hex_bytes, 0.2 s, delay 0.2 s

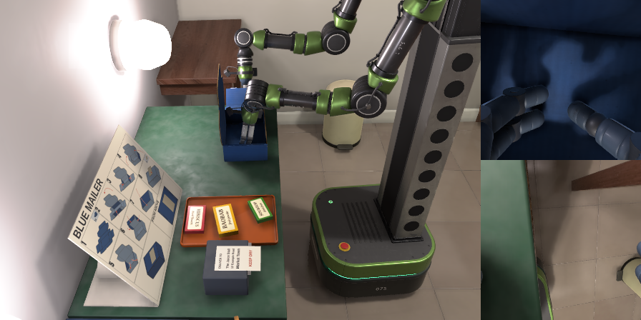R -17 919 1533, 0 98 20, -1 -20 98, 126, tips 0 -79 144, 12 74 146, -12 74 146. L -28 934 1243, -21 97 -7, -2 7 100, 18, tips 0 15 143, 12 -19 146, -12 -21 144. Base. Camera 953, -3 64 77, 100 5 0

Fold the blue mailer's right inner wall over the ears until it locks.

7F87FB78285A81E804000800800800800800800800800800800800800800800800D2780080C8008008008008007F3800800800800
